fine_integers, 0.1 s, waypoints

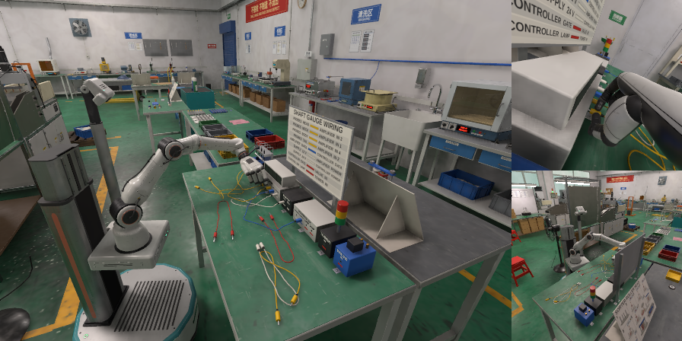R 723 269 856, 35 -17 -92, 34 -89 30, 0, tips 25 52 154, 26 79 157, 9 64 89, -14 61 79, -31 60 72. Base. Camera 622 -1019 1554, 4 91 -42, 100 -4 0
72273,26870,85627,28001,5689,4640,0,2464,5200,15401,2588,7907,15688,948,6429,8861,-1434,6143,7912,-3126,5995,7206,0,0,0

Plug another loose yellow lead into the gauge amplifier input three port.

72358,26935,85586,28035,5593,4685,0,2774,6693,14602,2891,6506,14986,949,6434,8857,-1474,6063,7916,-3106,5980,7202,-12,-74,0
